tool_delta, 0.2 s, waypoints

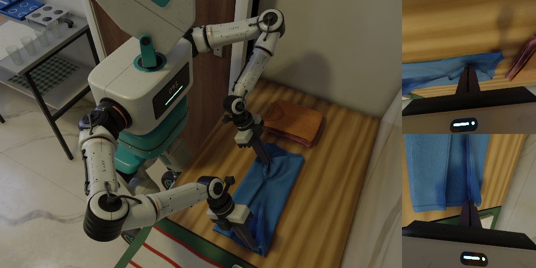R 148 986 385, 50 82 -28, 71 -57 -40, 2. L 237 983 702, 49 82 -28, 49 0 87, 2. Base. Camera 1013, 0 77 64, 100 1 0

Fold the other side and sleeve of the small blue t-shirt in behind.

R500501499500500500498 L497500497500500500503 B500500500
